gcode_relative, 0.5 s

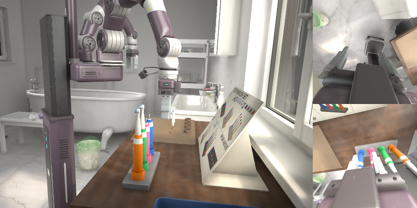R 95 -581 188, -1 1 -100, -67 -74 0, 43. L 424 281 318, 0 0 -100, 0 -100 0, 94. Base. Camera -372 -1203 370, 56 81 -19, 83 -56 3

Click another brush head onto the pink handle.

T1 G91 G1 X82.3 Y85.9 Z-11.1
T2 G91 G1 X0.3 Y0.5 Z-0.3
